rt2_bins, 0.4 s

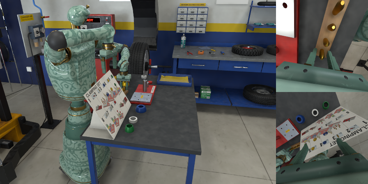R 379 -219 340, 0 0 -100, -26 -97 0, 95. L 341 177 41, 1 0 -100, -100 -1 -1, 34. Base. Camera 817 -1325 723, -21 88 -41, 97 23 -1

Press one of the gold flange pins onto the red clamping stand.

0 128 128 128 128 128 128 35 128 128 128 128 128 128 255 128 128 128
